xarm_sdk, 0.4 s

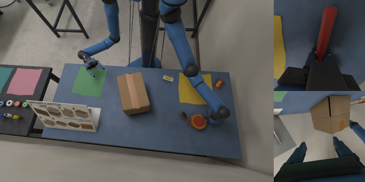R 479 -160 158, 33 94 0, -94 33 0, 86. L 403 736 18, 0 1 -100, 89 46 1, 26. Base. Camera 755 391 1067, -28 -21 -94, -47 88 -6
right.set_servo_cartesian([479.1, -159.7, 157.8, 19.3, 89.7, 89.9])
right.set_gripper_position(773)
left.set_servo_cartesian([402.9, 735.9, 17.8, 179.7, -0.3, 117.6])
left.set_gripper_position(238)
base.move(0.0, 0.0, 0.0)

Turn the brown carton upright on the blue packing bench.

right.set_servo_cartesian([478.9, -159.8, 157.8, 18.0, 89.6, 88.6])
left.set_servo_cartesian([403.0, 736.1, 17.4, 179.6, -0.1, 117.6])
left.set_gripper_position(437)
